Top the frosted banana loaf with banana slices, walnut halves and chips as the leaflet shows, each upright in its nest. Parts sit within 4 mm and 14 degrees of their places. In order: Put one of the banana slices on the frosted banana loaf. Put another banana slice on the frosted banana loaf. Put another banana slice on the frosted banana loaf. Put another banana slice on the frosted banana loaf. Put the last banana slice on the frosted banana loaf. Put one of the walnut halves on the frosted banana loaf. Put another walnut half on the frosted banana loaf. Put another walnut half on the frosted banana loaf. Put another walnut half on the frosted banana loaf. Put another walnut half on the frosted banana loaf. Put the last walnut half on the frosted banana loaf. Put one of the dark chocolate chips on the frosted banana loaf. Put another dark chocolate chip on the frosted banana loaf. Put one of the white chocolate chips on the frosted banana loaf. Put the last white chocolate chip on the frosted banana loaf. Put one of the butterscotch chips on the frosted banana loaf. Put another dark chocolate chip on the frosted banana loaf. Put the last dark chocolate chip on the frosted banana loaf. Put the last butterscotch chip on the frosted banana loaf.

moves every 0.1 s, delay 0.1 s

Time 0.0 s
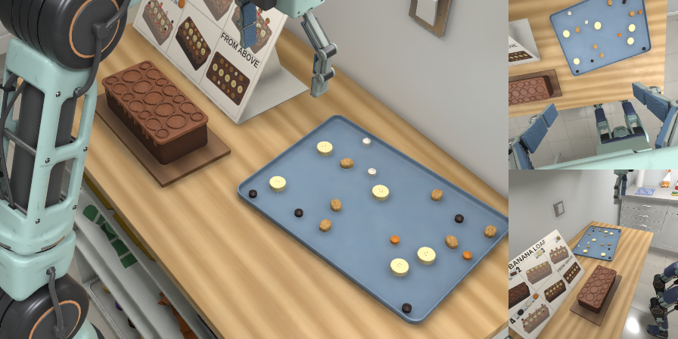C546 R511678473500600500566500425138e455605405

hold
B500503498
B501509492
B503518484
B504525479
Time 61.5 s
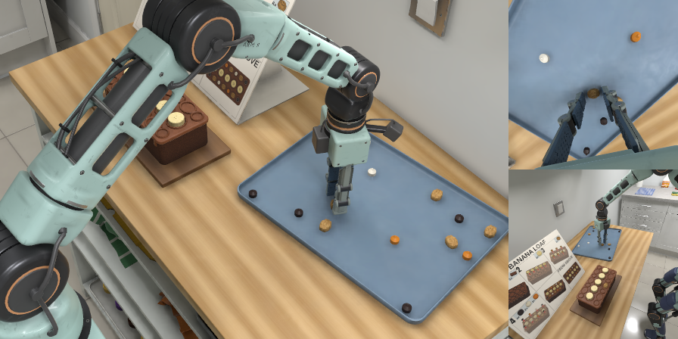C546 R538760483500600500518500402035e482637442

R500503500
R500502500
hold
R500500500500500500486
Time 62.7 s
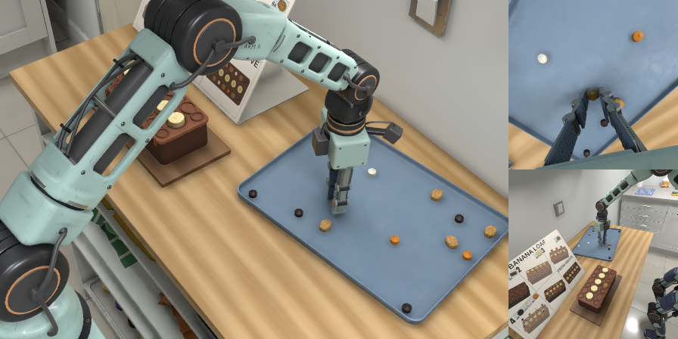C546 R538761484500600500518500402024e482637442

R495475503
R484473512500497500500
R472475521500496500500
R463477528500495500500
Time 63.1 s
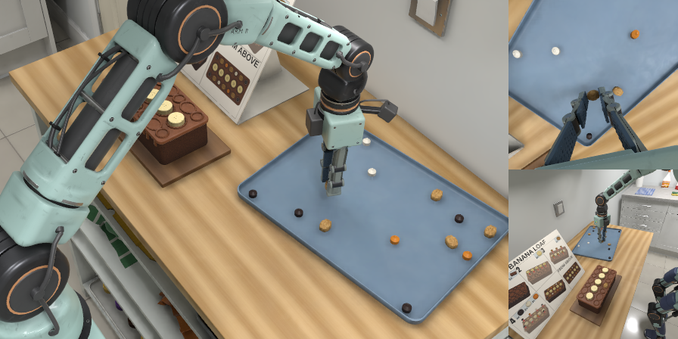C546 R534750487500600500521500402024e478632441

R459479531500494500500
R458480532500493500500
R458481531499492500500
R457481532500492500500
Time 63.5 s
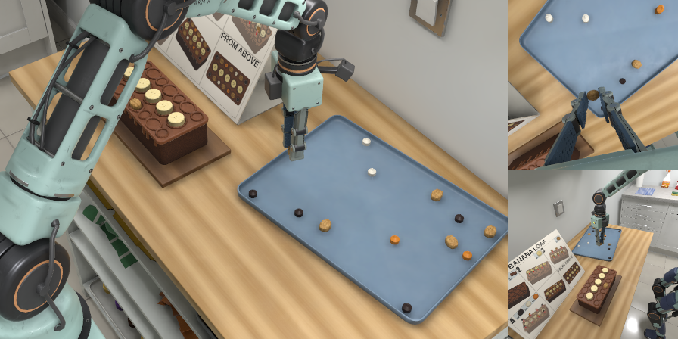C546 R516741501500600500530500405024e467626443

R458482532500493501500
R459484531500493501500
R458486532500493500500
R457491532500492500500
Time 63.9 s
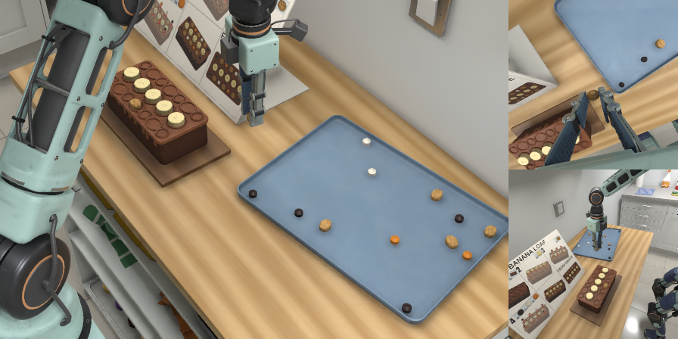C546 R498734515500600500541500409024e458624447

R457498533500492501500
R457502533500493501500
R456504533500494500500
R457504532501494500500
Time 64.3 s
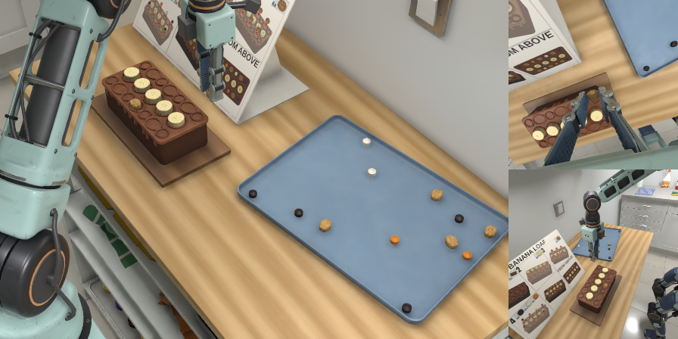C546 R479733530500600500551500414024e451626453

R461505529501494500500
R468506524500495500500
R476506518500497500500
R485507512501498501500
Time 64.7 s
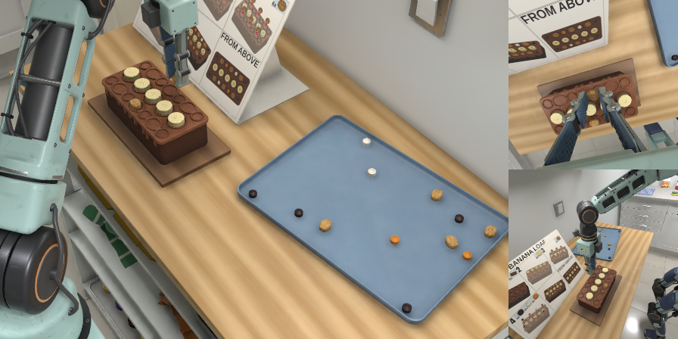C546 R463735541500600499558499418024e445632461

R492507506
R497504503
hold
hold
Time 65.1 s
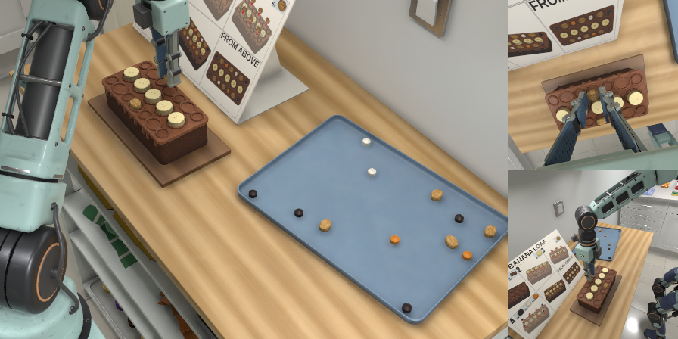C546 R460737544500600500559500419024e443635464

hold
hold
R500503500
R500506500
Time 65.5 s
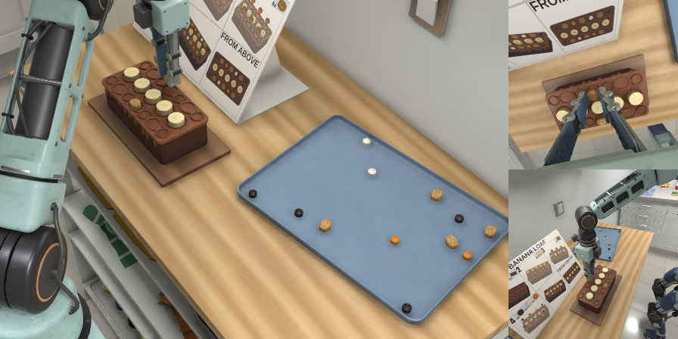C546 R460737544500600500559501419024e443635464

R500509499500499499500
R500510499
R500509500500499500500
R500508500
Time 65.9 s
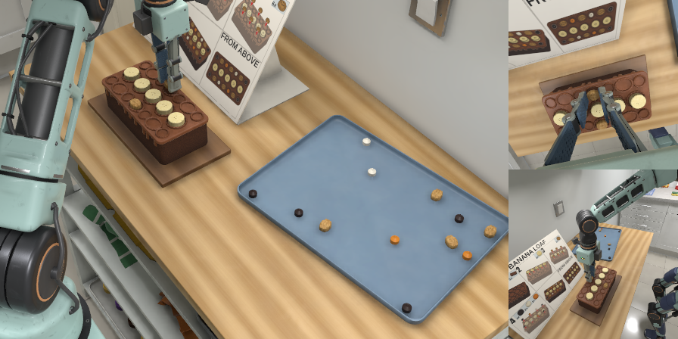C546 R460741544500600500559500420024e443635464

R500505500
R500503500
hold
R500501500500500500505
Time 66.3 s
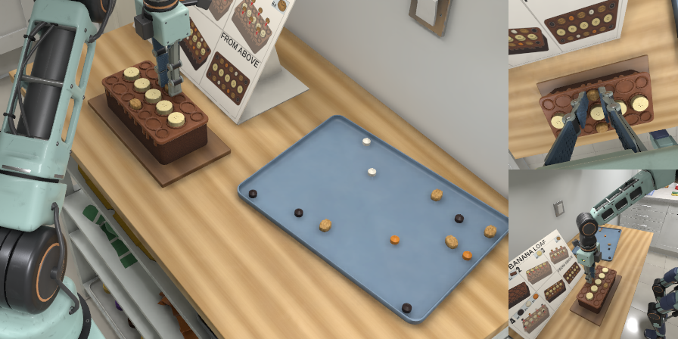C546 R460743544500600500560500420024e444636465

hold
hold
hold
hold
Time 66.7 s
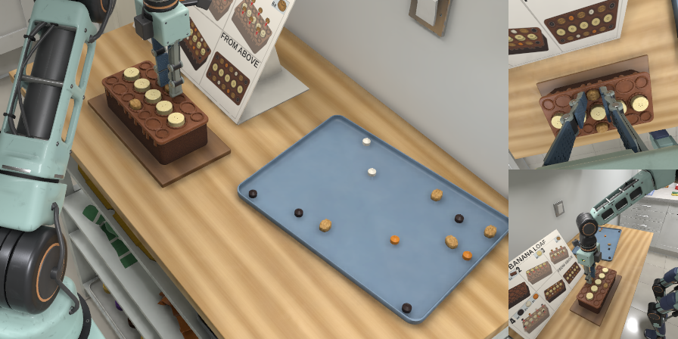C546 R460743544500600500560500420029e444636465

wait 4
R500496501
R500491500
R501483499500501500500
R505478495500503500506
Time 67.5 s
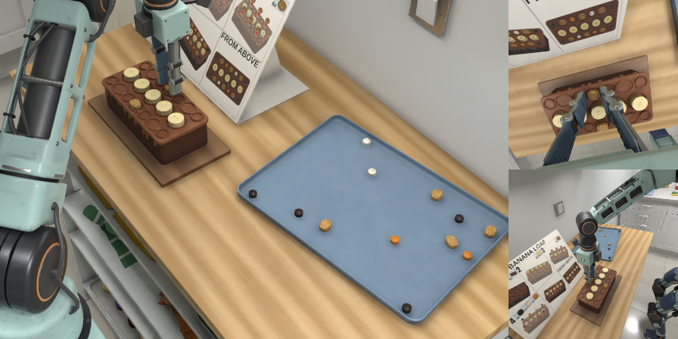C546 R460741544500600500560500420029e444636465

R516481485500507500500
R527488474500510500500
R534492467500514500500
R536495464500516501500
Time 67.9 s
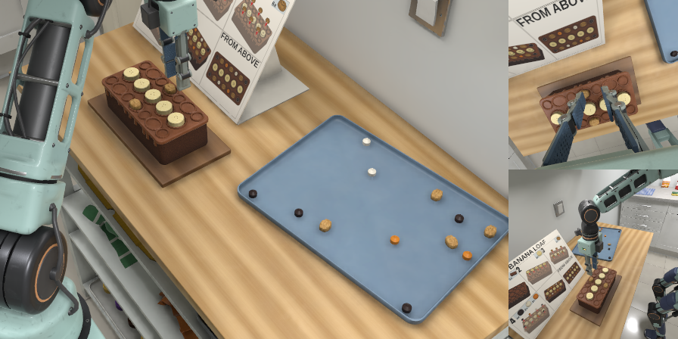C546 R466734538500600500552500415035e445629459

R538497463499517500500
R539498463499517500500
R537500465500518500500
R537503464499518500500
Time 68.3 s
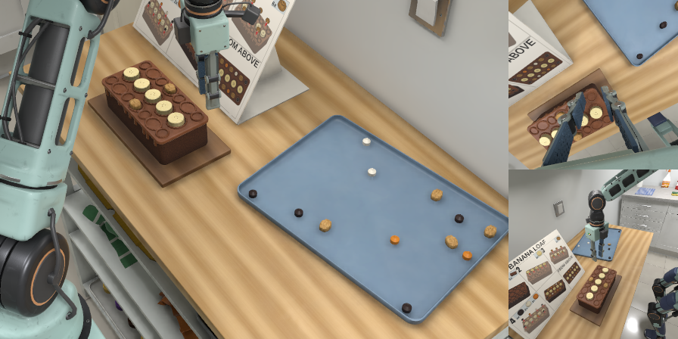C546 R482732522500600500529500404035e449622450

R535507465499518500500
R534511467500518500500
R536512466500519500500
R535512466500518500500
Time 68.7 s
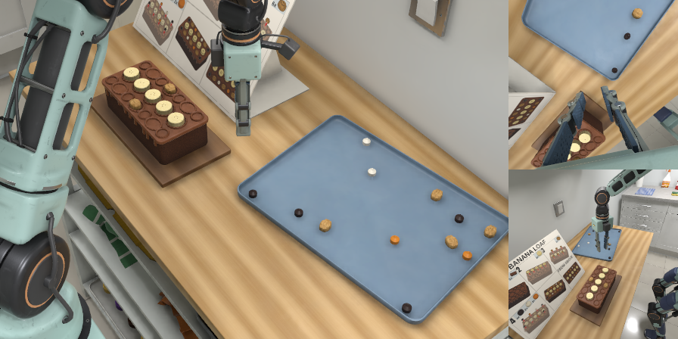C546 R498735506500600500501500400035e454620444

R534514467499517500500
R535515465499518500500
R537515465500518500500
R537516464500518500500
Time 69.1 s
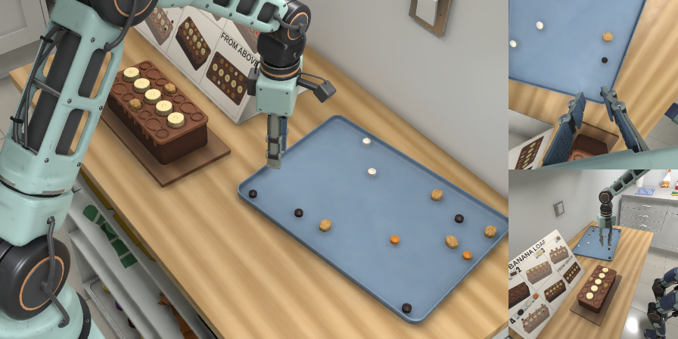C546 R513741491500600500474500403035e460621441

R533515467500515499500
R530514470500513499500
R524515477500511500500
R518515484500508500500
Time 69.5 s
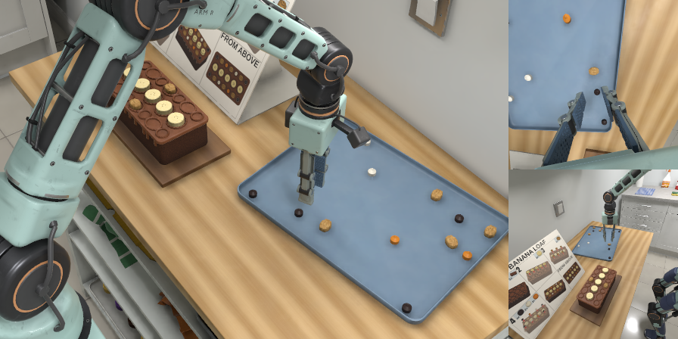C546 R527747476500600500452500412035e468623439

R509513491499505499500
R504508496500503499500
R500505499
R500502500
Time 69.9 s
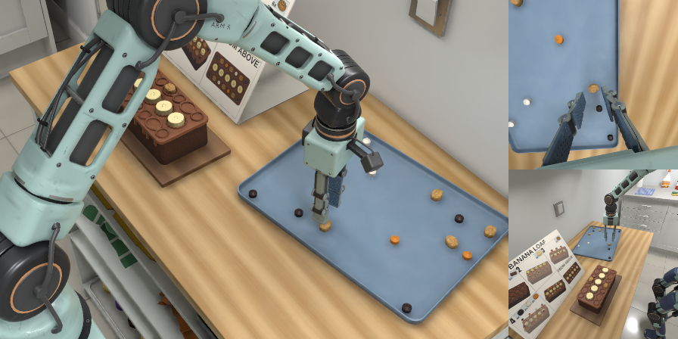C546 R533753472500600500444500417035e472627440

hold
hold
R500504500
R500508500
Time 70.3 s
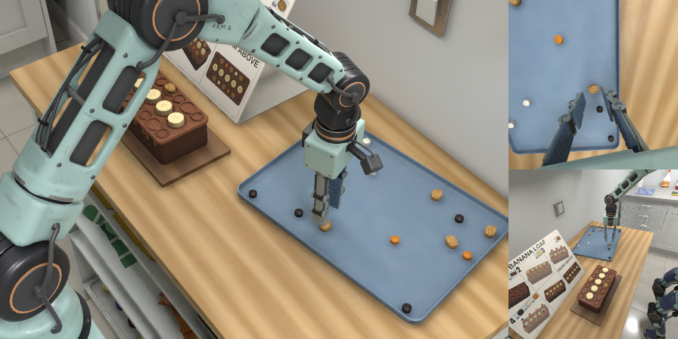C546 R533753472500600500444500417035e472627440

R500512500500501500500
R500513500
R500513500
R500511500
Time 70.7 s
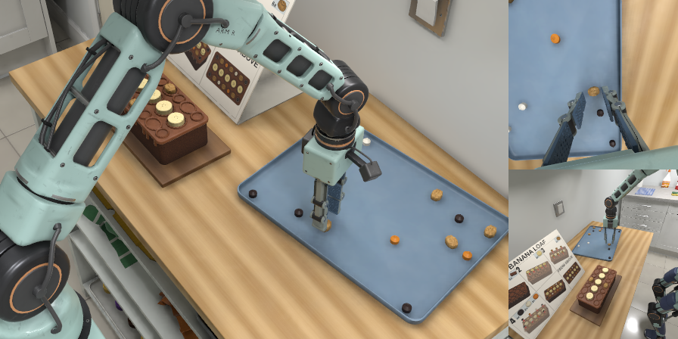C546 R533758471500600500443500418035e474629441

R501507500
R500505500
R500503500
hold
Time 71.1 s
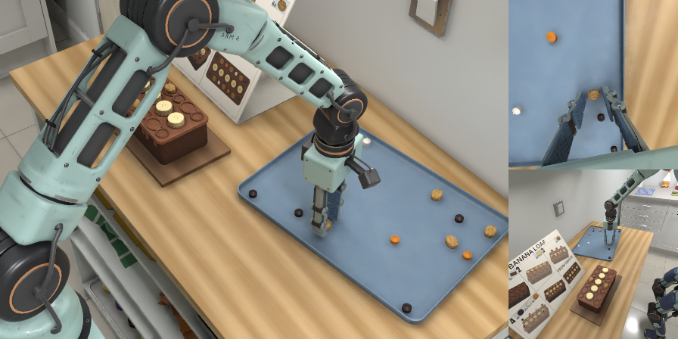C546 R533762472500600500443500418035e475631442

hold
R500500500500500500487
hold
hold
hold
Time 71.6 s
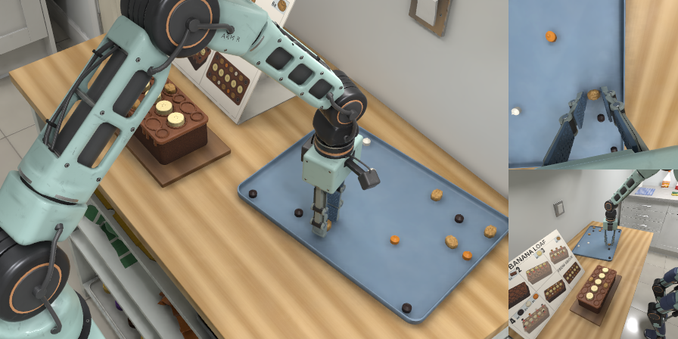C546 R533762472500600500443500418028e476631442

hold
hold
R500500500500500500497
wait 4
R500496499
R500490500
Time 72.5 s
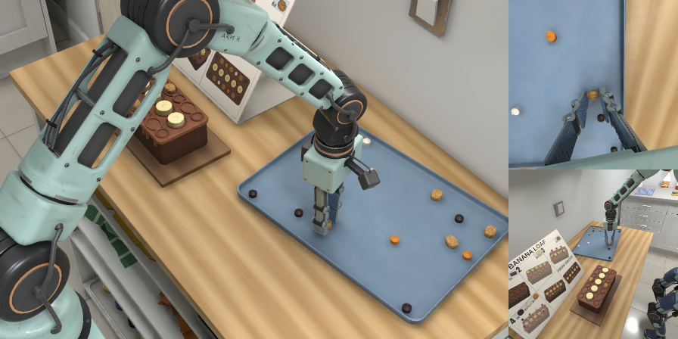C546 R533762472500600500443500418024e476631442

R499482501
R496475503500498500500
R484474511499494500500
R471476521499490500500
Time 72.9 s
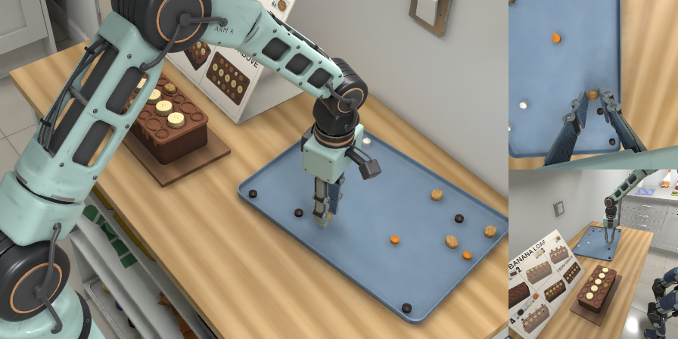C546 R532755472500600500444501417024e473627440

R462480528500488500500
R459482531500486500500
R458483532500485501500
R457483532499485501500
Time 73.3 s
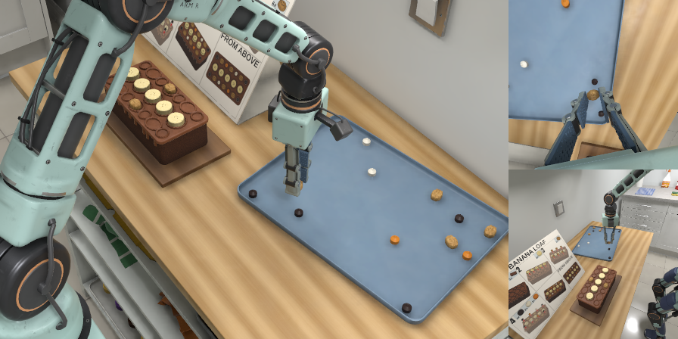C546 R517745483501600500459501409024e462621440

R456483531500484500500
R457483531500484500500
R458484531500484501500
R459486532500483501500
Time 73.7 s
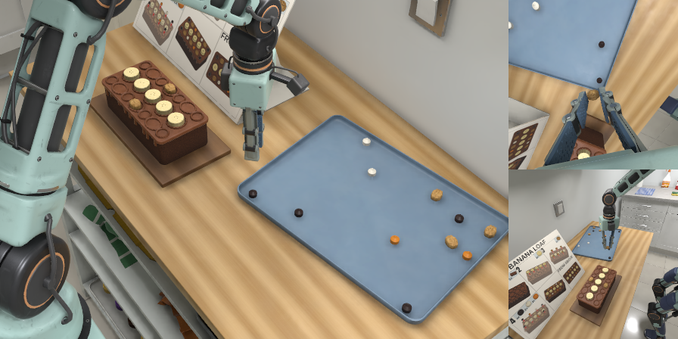C546 R498738497501600500483500402024e452617441

R457488532500483501500
R456489532500483500500
R455494533500483500500
R456500533500483500500
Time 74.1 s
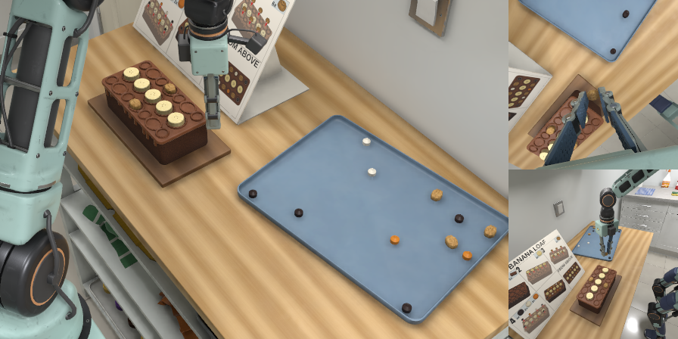C546 R480732511500600500508500400024e446617444

R456503533500483500500
R456503532500484501500
R455503532500485501500
R455503533501485500500
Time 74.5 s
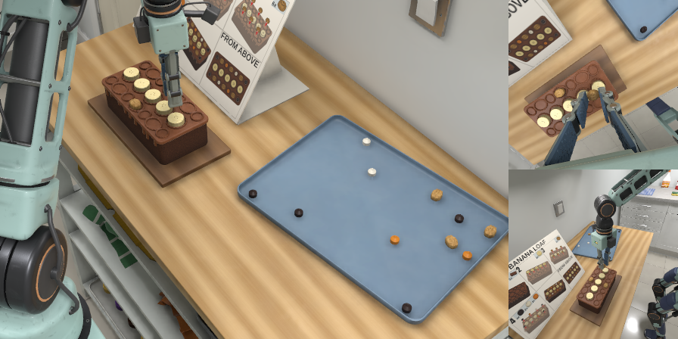C546 R461732526500600499533499406024e440621451

R458503532501486500500
R461503529501488500500
R467505524501490501500
R475507518500493500500
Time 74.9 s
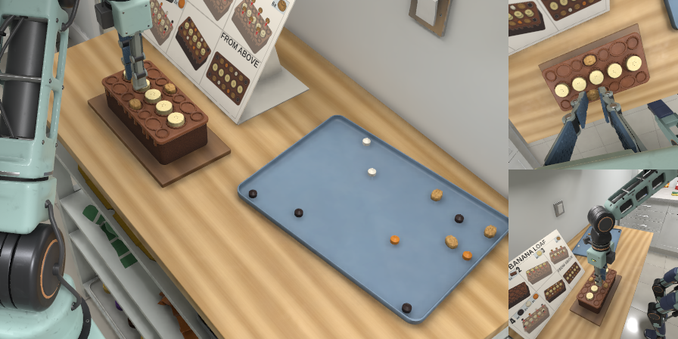C546 R442734540500600500552499414024e435628460

R485507512500495500500
R492507507
R497504502501499501500
hold
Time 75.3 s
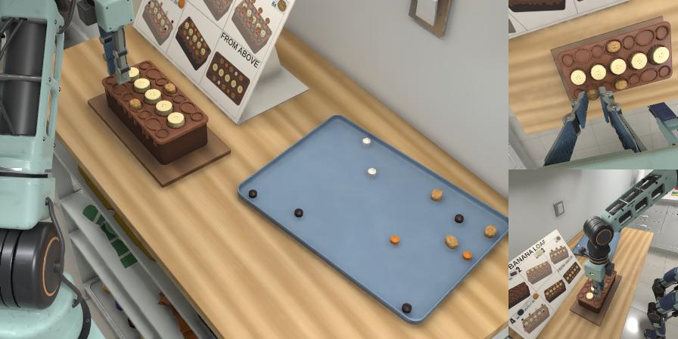C546 R435737545500600499559499419024e432633464

hold
R500503500
R500506500
R500509500500501500500
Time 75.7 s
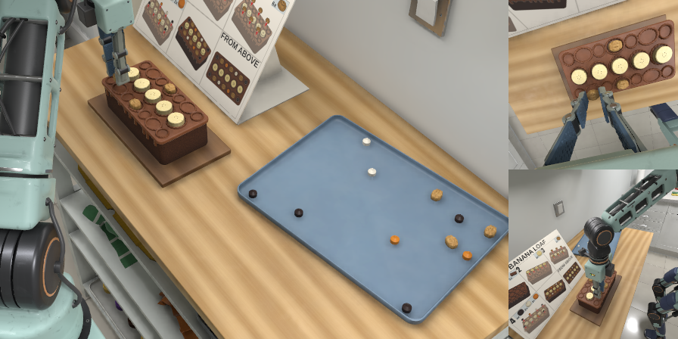C546 R435738545500600500559500419024e432633464

R499510499
R499509499500501500500
R500506500
R500504500
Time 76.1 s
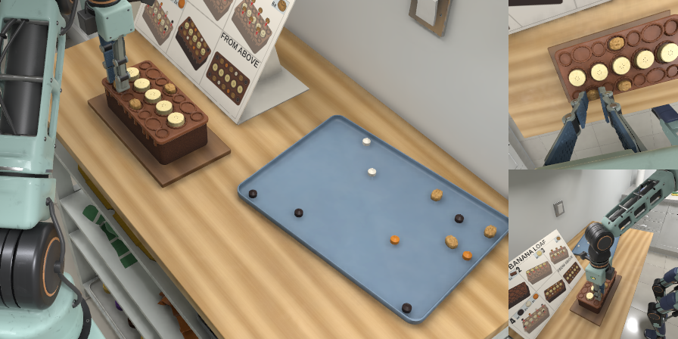C546 R434742545500600500558500418024e432634465

R500503500
R500502500
R500501500500500500505
hold
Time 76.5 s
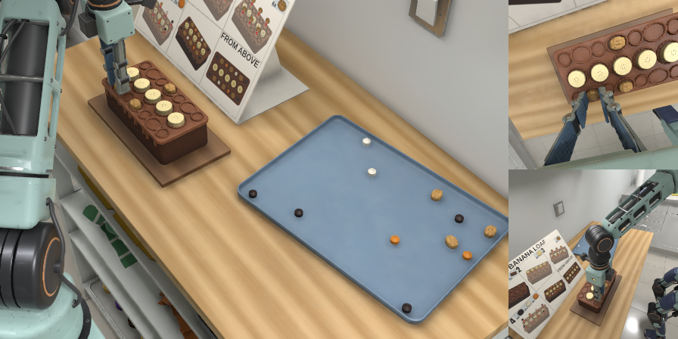C546 R434743545500600500558500418024e432635466

hold
R501501500
hold
hold
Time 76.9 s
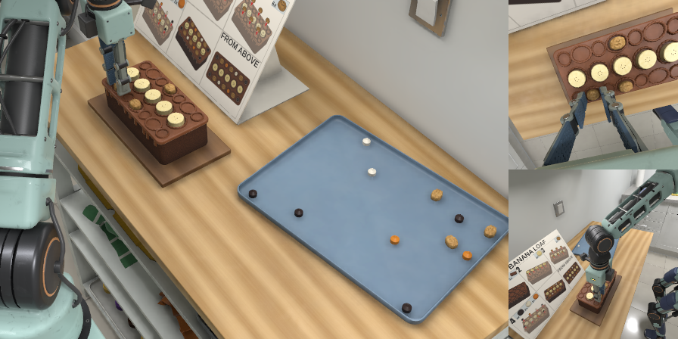C546 R434743545500600500558500418029e432635466

R500496500
R501491500
R503482499
R508477497
R522481492501499499500
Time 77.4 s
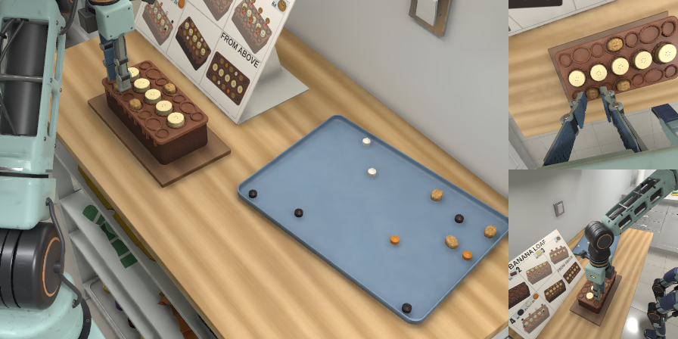C546 R435739545500600500558500418029e432633464

R538490486501498499500
R549495483500497499500
R552497482500497499500
R552498481501497499500
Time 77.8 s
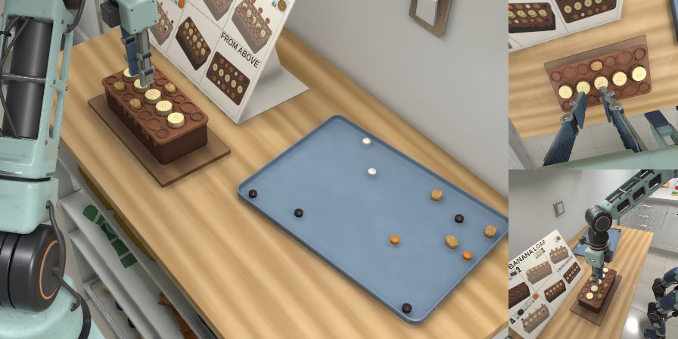C546 R450733540501600501560500420029e438628459

R551498481501497498500
R552498481501497498500
R552498481500497498500
R554498481500497498500
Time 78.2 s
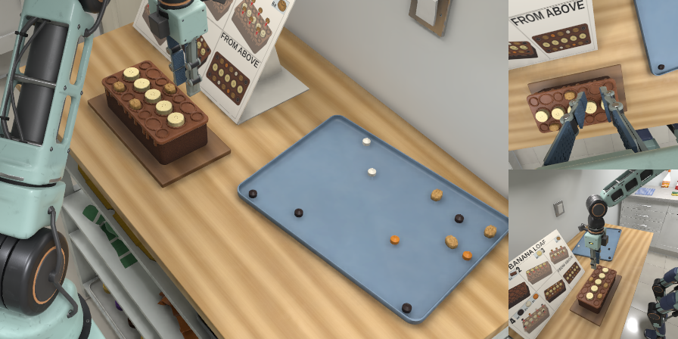C546 R472732531503600503564501423029e447624453

R552499481501497499500
R552501481501497499500
R551504482501497498500
R552507482501496498500
